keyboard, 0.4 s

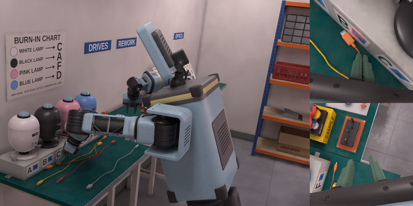R -77 625 1903, -5 89 45, 99 0 11, 34. L -390 790 1505, -49 87 -7, -14 0 99, 2. Base. Camera 807, 3 28 96, 99 -10 0

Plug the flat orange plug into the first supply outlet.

L> d13 r6 s5 q4 x2
